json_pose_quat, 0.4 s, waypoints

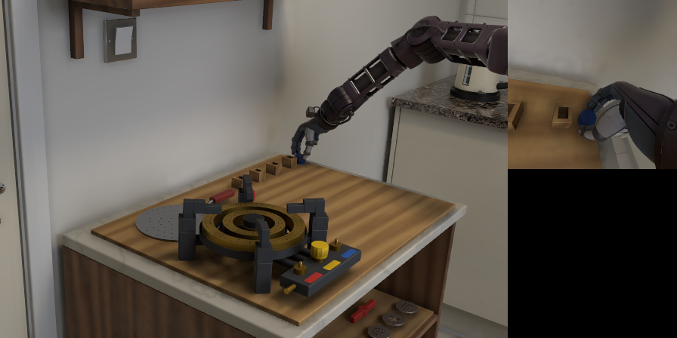R -32 -742 36, 22 -13 -97, -50 -87 0, 33, tips 13 17 104, 20 62 105, 5 62 105, -8 33 55, -18 33 50. Base. Camera 1424 184 613, -75 -56 -34, -61 79 5
{"arm": {"position": [-0.032, -0.742, 0.036], "rotation": [0.034, 0.958, -0.256, 0.125], "gripper": 0.033, "thumb": [0.013, 0.017, 0.104], "index": [0.020, 0.062, 0.105], "middle": [0.005, 0.062, 0.105], "ring": [-0.008, 0.033, 0.055], "little": [-0.018, 0.033, 0.050]}, "base": [0.000, 0.000, 0.000]}

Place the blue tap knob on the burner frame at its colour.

{"arm": {"position": [-0.033, -0.741, 0.028], "rotation": [0.035, 0.958, -0.252, 0.128], "gripper": 0.021, "thumb": [0.013, 0.023, 0.104], "index": [0.020, 0.057, 0.105], "middle": [0.005, 0.054, 0.105], "ring": [-0.008, 0.033, 0.054]}}
